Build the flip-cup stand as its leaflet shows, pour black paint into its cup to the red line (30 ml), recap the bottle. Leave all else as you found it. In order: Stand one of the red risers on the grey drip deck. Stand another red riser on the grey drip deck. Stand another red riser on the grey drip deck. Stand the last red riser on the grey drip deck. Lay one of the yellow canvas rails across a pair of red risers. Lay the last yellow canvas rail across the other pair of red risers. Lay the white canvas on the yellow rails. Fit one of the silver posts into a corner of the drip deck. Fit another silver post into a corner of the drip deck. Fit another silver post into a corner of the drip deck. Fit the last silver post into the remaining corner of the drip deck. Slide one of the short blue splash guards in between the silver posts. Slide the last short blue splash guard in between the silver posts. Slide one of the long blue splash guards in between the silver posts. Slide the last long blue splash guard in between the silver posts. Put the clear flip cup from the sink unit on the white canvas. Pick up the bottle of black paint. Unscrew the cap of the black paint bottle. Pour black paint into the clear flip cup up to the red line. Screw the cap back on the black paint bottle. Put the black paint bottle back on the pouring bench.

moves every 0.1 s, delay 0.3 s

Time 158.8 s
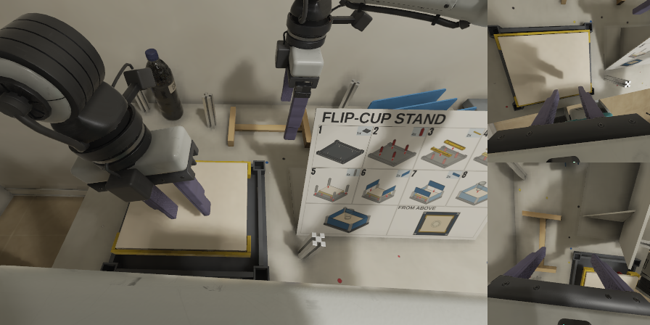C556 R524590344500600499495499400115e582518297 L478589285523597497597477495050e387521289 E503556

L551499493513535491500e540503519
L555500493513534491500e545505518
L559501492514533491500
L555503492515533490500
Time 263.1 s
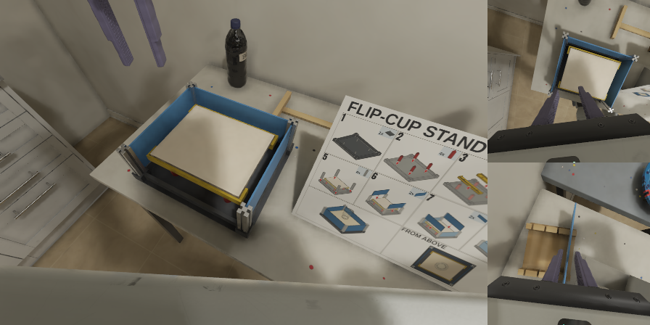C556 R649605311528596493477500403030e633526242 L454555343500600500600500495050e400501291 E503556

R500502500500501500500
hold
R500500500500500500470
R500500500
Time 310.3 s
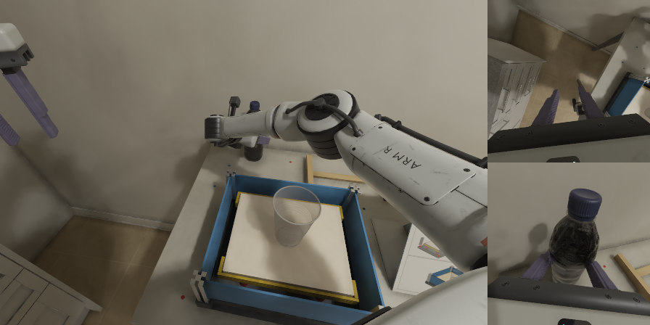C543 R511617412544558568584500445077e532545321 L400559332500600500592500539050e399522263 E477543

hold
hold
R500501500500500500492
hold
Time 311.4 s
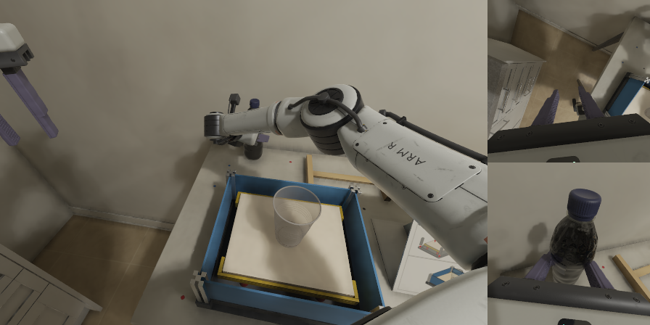C543 R511613412545558568584500445069e533542322 L400560332500600500592500539050e400521263 E477543

R489456472
R489456471
R489456472
R489456472
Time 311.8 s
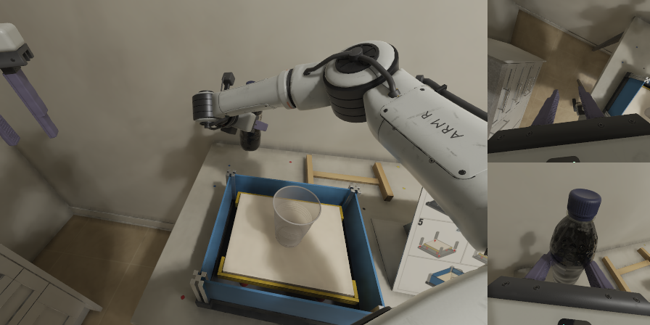C543 R507595402544558568584500446069e539528323 L400559332500600500592500539050e400521263 E477543

R488456472
R488457472
R489460474
R491465477
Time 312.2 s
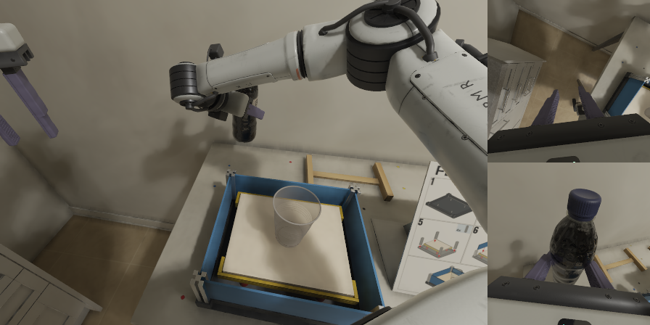C543 R502577390544558568584500446069e541516321 L400559332500600500592500539050e400522263 E477543

R493474483
R496484490
R498492496
hold
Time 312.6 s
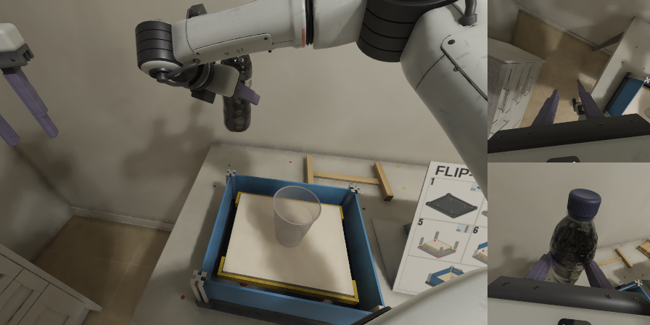C543 R497560379544558568584500445069e540506318 L400559332500600500592500539050e400522263 E477543

hold
hold
B500500497
R500499499 B500500489
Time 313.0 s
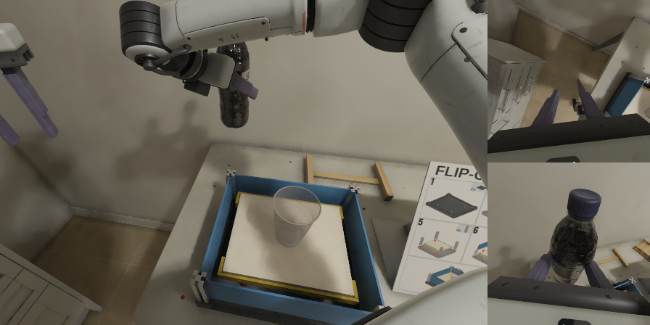C543 R496556376545558568584500445069e539504317 L400559332500600500592500539050e400522263 E477543

B500500484
B500500488
B495500490
B483500481
R501498498 L501499499 B469501464
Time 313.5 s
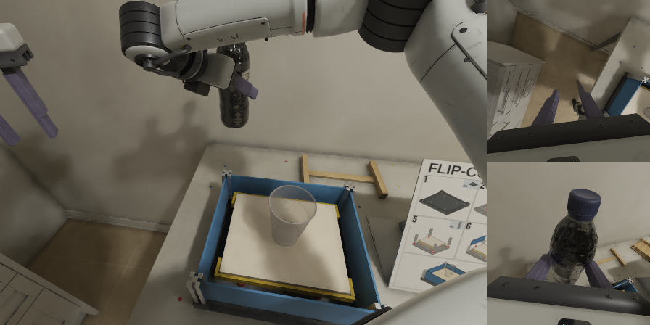C543 R496556376545558568584500445069e539504317 L400559332500600500592500539050e400522263 E477543

B456502449
R504497498 L504497499 B448503439
B445503435
B446503437
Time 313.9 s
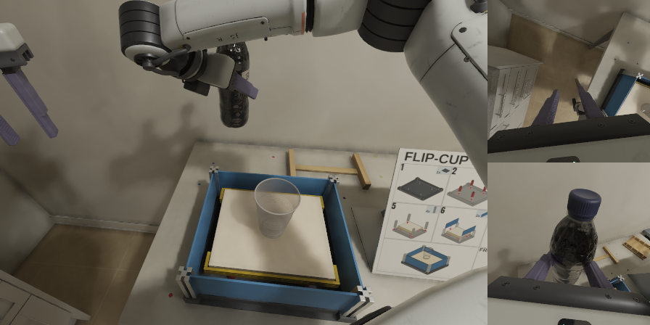C543 R497556376545558568584499445069e540504316 L401560332500600499592500539050e400521263 E477543

B452503443
B462502454
B475501470
R497500501 L497502501 B489500487
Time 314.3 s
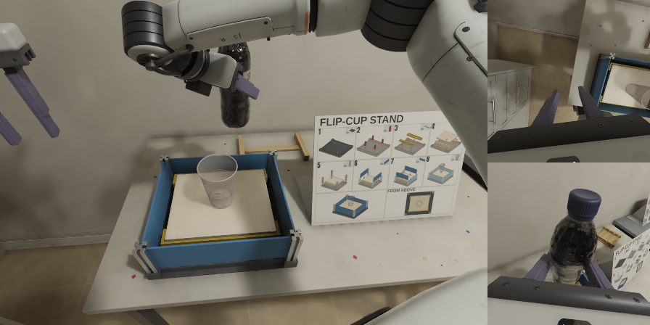C543 R497556376544558568584500445069e540504317 L401559333500600500592501539050e400521264 E477543

R496500501 L496502500
hold
R499500500 L500500500
hold
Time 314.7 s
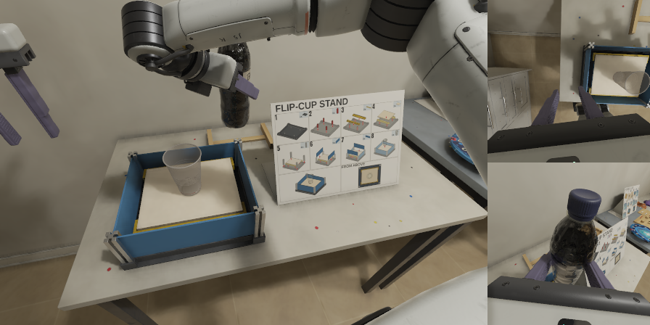C543 R497556377544558568584500446069e539504317 L401559333499600500592501539050e399522264 E477543

hold
hold
hold
R498493499500495500500
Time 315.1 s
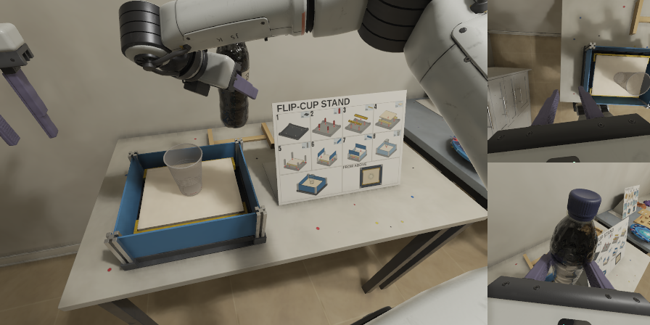C543 R496556376545558568584500445069e539504317 L400559332500600500592500539050e399521263 E477543

R496487498499490500500
R492483493498484500500
R486482488498480499500
R479485480498478499500
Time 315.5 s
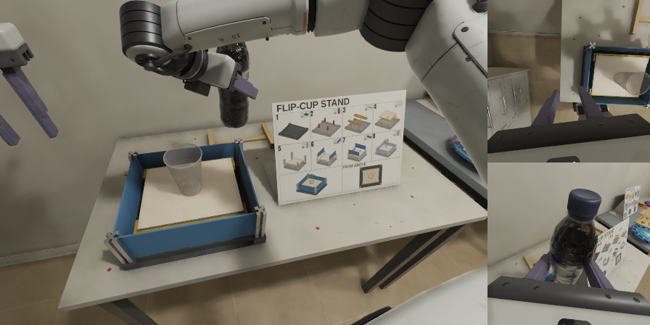C543 R496555376543558569585500448069e540503317 L400559332500600500592500539050e400521263 E477543

R474491472497478499500
R469498465497478499500
R465503460498477499500
R464506459498477498500
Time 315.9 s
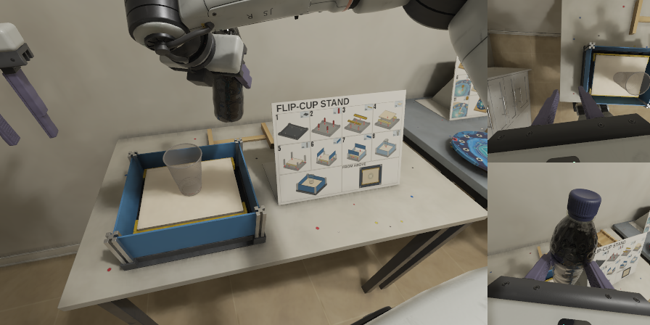C543 R490549371522560577597498474069e549498315 L400559332500600500592500539050e399521263 E477543

R466507461498477498500 L501499499500500500505
R466507461498477498500 L506494495501502500500
R467507460498477498500 L513487490502504499500e489492491
R467507459498477498500 L520479484502507498500e487484485
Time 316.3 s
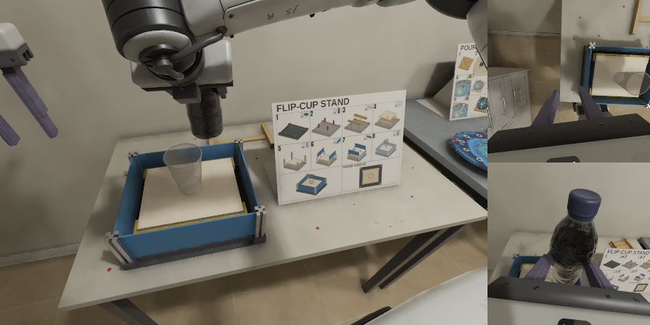C543 R475550355496562578599495509069e551496314 L400559332500600500592500539050e400521263 E477543

R467507459499476498500 L526473480502509497500e488477482
R468509460499476498500 L530470478503510497500e489474481
R470512461499477498500 L532469476503511497500e492472480
R473516465499477497500 L532469475502511496500e496470480
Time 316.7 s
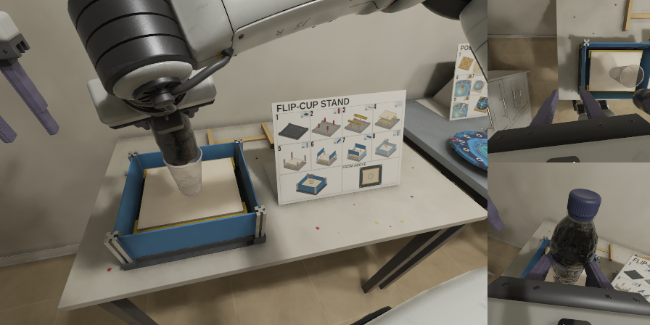C543 R460553337471565571590493543069e550496314 L406554328501600502594499533055e396518259 E477543

R477519469499476497500 L532469475501511496500e500469480
R482524475500476498500 L534470475502511496500e502470480
R486529480500477498500 L534474475502511495500e501479484
R490531485500479498500 L531486477502513495500
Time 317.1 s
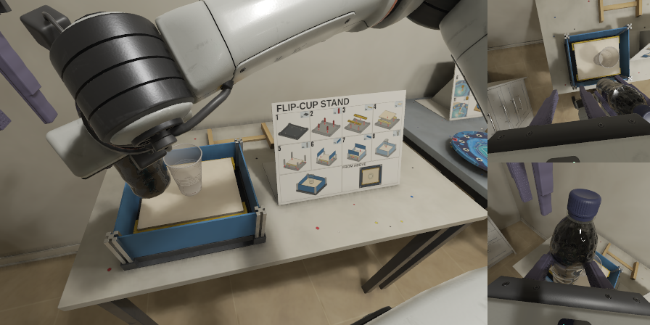C543 R447559321451567556569490572069e546499316 L419541318505600506598494517055e392506251 E477543

R493530489500481498500 L527498481502514494500
R497523495500486498500 L516507488501511495500
R499513498500492499500 L507511495500507497500
R500505499 L502508499500504498500
